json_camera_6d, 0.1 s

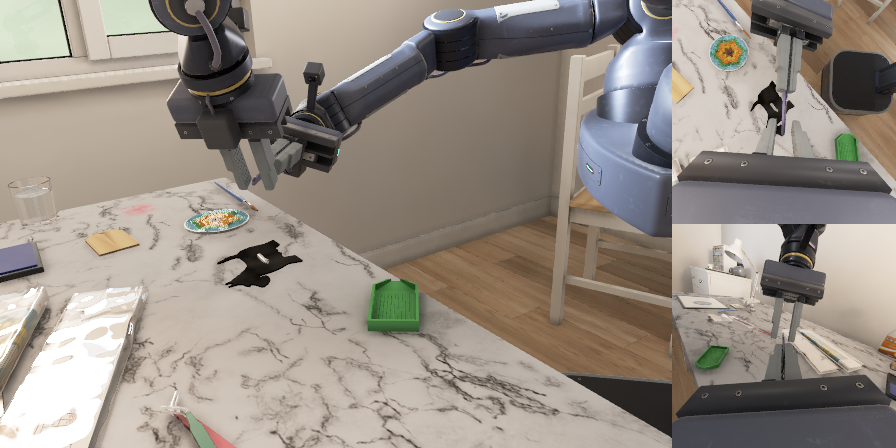R -76 -75 705, -25 40 -88, -95 -29 13, 2. L -90 -53 646, 17 67 72, 97 3 -25, 21. Camera 300, -6 -93 -35
{"right": {"position": [-0.076, -0.075, 0.705], "rotation": [0.208, -0.868, -0.450, -0.947, -0.295, 0.131], "gripper": 0.002}, "left": {"position": [-0.090, -0.053, 0.646], "rotation": [0.194, -0.740, 0.644, 0.967, 0.033, -0.253], "gripper": 0.021}}

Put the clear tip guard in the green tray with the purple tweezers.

{"right": {"position": [-0.076, -0.075, 0.704], "rotation": [-0.059, -0.915, -0.399, -0.968, -0.046, 0.248], "gripper": 0.000}, "left": {"position": [-0.092, -0.050, 0.639], "rotation": [0.177, -0.801, 0.572, 0.967, 0.034, -0.252], "gripper": 0.021}}
